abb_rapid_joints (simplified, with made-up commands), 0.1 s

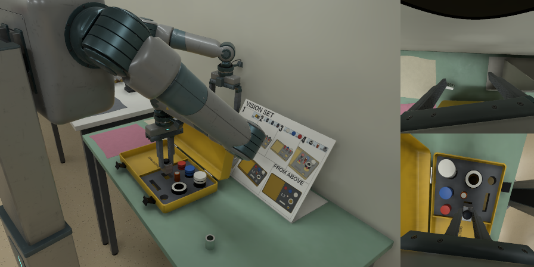R joints 46 19 -88 119 -133 99 17, 357 -8 85, 0 0 -100, -98 19 0, 29. L joints 78 8 -95 58 83 -78 52, 722 30 176, 0 0 -100, 0 -100 0, 128. Torso joints 912. Base. Camera -258 -808 743, 62 63 -47, 71 -70 1
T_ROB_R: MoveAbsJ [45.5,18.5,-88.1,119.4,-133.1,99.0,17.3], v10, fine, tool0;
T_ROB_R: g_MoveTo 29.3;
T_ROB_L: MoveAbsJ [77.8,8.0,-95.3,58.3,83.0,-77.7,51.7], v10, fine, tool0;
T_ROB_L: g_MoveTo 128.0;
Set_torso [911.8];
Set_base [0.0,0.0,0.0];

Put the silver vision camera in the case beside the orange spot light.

T_ROB_R: MoveAbsJ [44.7,18.6,-88.8,117.9,-134.6,97.2,16.5], v80, fine, tool0;
T_ROB_R: g_MoveTo 0.0;
T_ROB_L: MoveAbsJ [77.7,7.9,-95.3,58.3,83.1,-77.7,51.6], v10, fine, tool0;
